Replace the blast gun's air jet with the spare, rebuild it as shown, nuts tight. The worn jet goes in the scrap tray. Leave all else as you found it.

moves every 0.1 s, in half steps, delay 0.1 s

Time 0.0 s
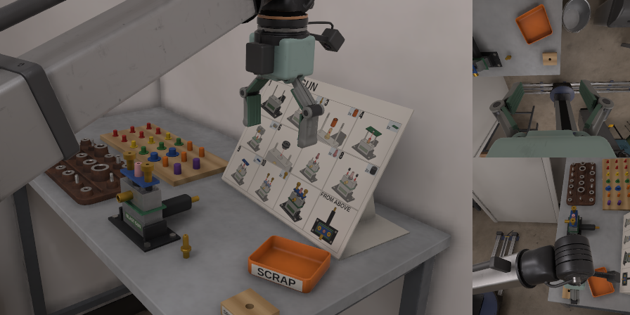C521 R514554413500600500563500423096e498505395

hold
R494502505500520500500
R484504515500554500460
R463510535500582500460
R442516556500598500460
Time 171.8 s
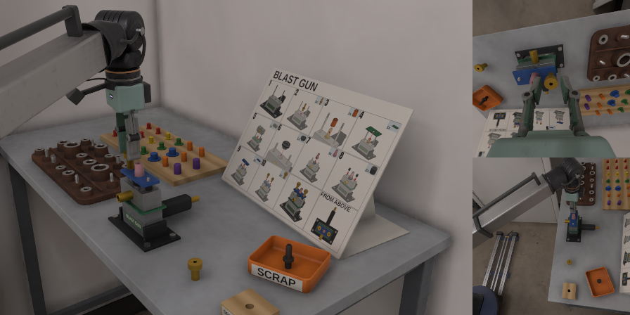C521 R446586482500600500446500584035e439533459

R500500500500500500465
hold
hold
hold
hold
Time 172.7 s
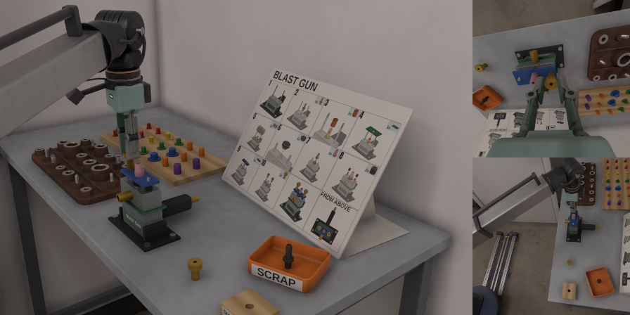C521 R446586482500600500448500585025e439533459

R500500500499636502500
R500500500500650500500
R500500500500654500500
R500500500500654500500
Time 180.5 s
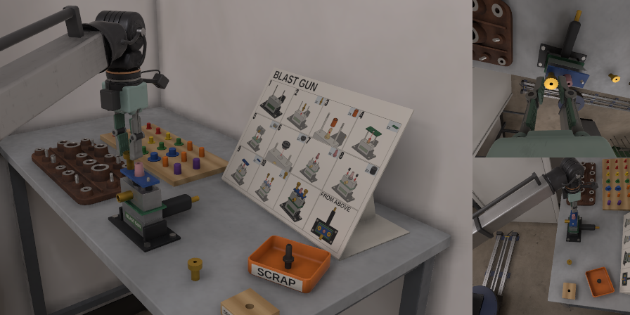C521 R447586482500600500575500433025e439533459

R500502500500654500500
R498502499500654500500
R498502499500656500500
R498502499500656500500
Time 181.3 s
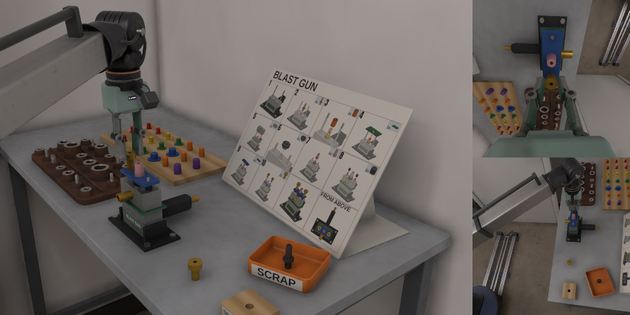C521 R447586482500600500419500441025e439533459

R498502499500628500510
R500502500500580500500
R500502500500536500500
hold
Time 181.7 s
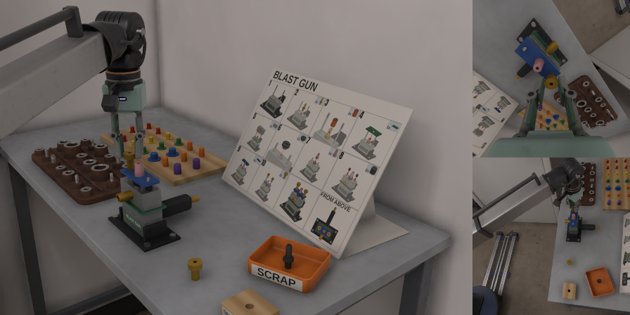C521 R447586482500600500400500504025e439533459

hold
hold
R500498500500474500500
R500498500500426500500
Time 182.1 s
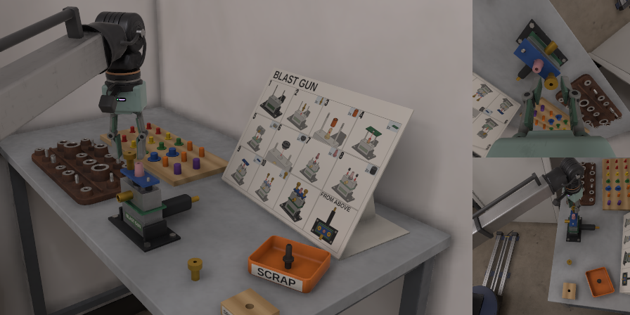C521 R446587482500600500400500506035e439533459

R500500500500382500500
R500500500500356500500
R500500500500348500500
R500500500500346500500
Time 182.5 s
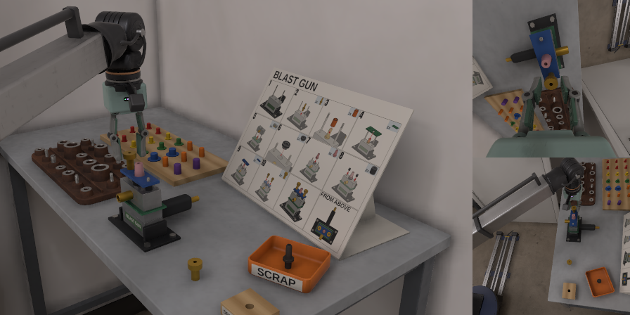C521 R446586482500600500417500444035e439533459

R500500500500346500500
R500500500500346500500
R500500500500344500500
R500500500500344500500
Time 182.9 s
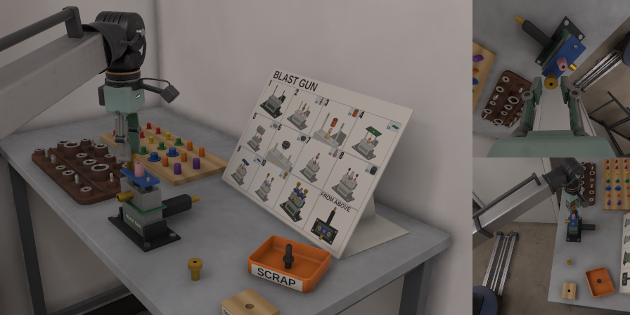C521 R446586482500600500491500400035e439533459

R500500500500346500500
R500500500500346500500
R500500500500346500500
R500500500500346500500
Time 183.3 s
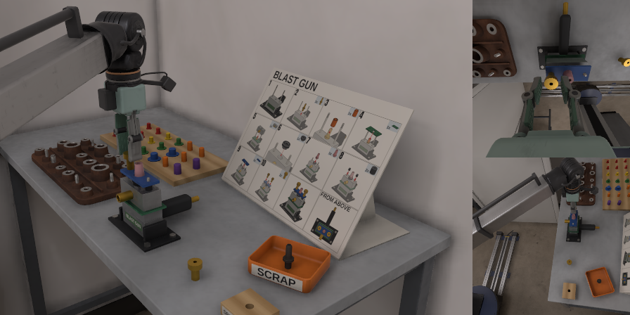C521 R446586482500600500572500430035e439533459

R500500500500346500500
R500500500500346500500
R500500500500346500500
R500500500500346500500
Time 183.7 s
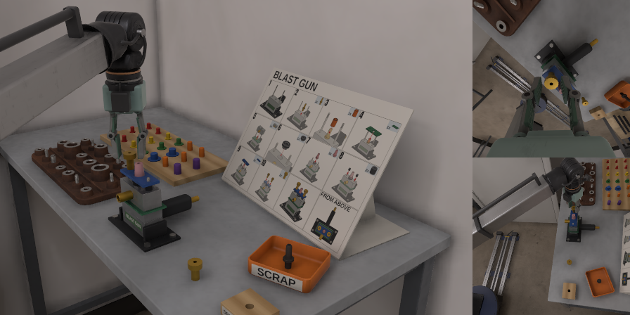C521 R446586482500600500599500512035e439533459

R500500500501344498500
R500500500501344498500
R500500500501346498500
R500500500500346500500
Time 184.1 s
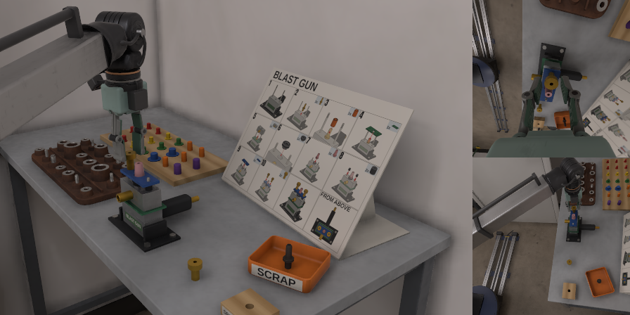C521 R446586482500600500552500585035e439533458

R500500500500346500500
R500500500500346500500
R500500500500346500500
R500500500500346500500
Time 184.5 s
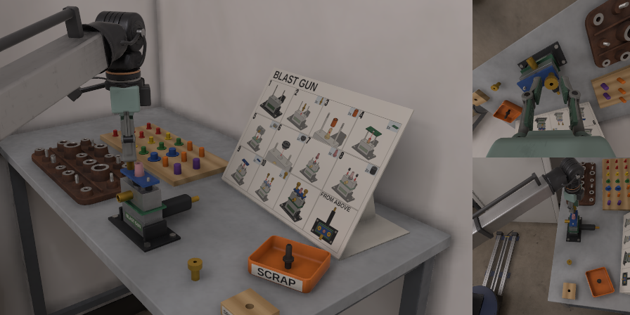C521 R446586482500600500467500594035e439533459

R500500500500372500500
R500500500500418500500
hold
hold
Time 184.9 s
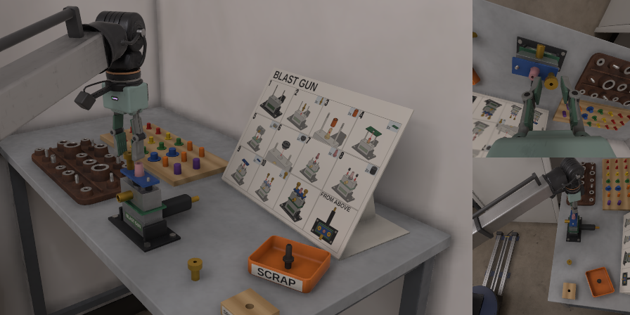C521 R446586482500600500415500553035e439533459

hold
hold
R500500500500502500465
hold
hold
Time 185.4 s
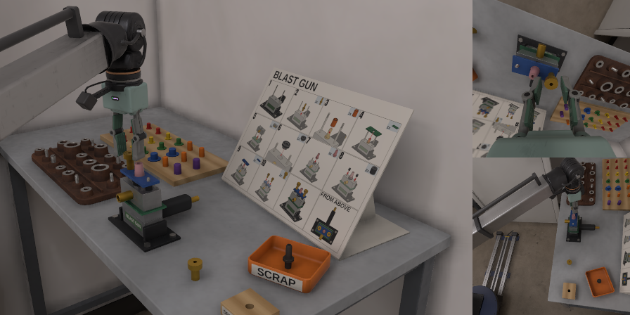C521 R446586482500600500415500552032e439533459

hold
R500500500500508500500
R500500500500548500500
R499500502500594500500
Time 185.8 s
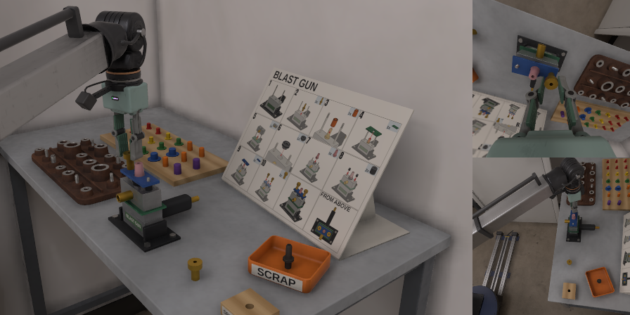C521 R446586482500600500416500554025e439533459

R499500502500632500500
R499500502500646500500
R500500500500650500500
R500500500500650500500
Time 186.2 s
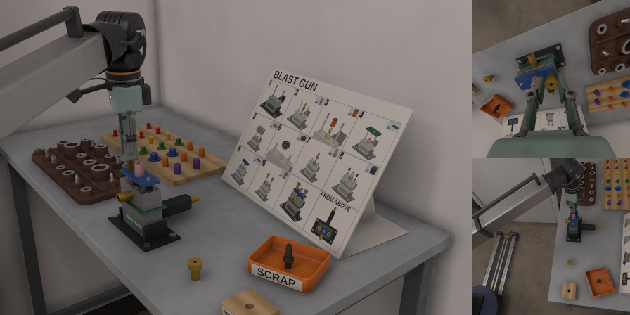C521 R446586482500600500473500596025e439533459

R500500500500652500500
R500500500500652500500
R500500500500652500500
R500500500500650500500
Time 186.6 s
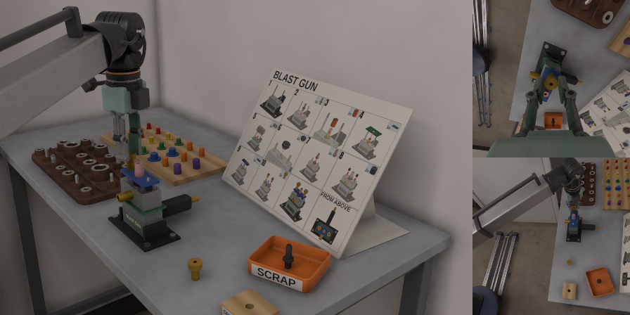C521 R446586482500600500556500583025e439533459

R500500500500650500500
R500500500500652500500
R498500499500652500500
R498500499500652500500
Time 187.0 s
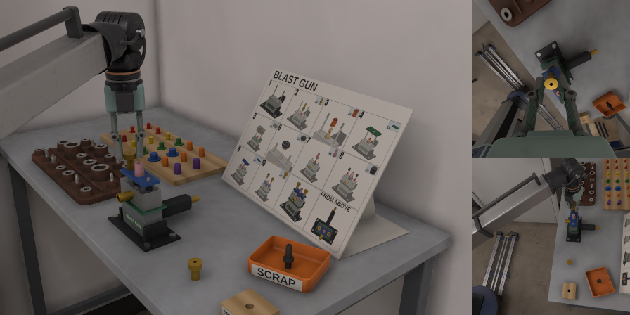C521 R446586482500600500599500511025e439533459

R498500499500650500500
R498500499500650500500
R498500499500652500500
R498500499500650500500
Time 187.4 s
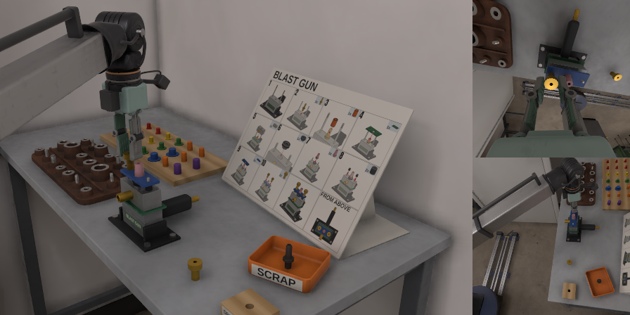C521 R447586482500600500572500431025e439533459

R498500499500642500500
R498500499500630500500
R498500499500612500500
R497500500500594500500
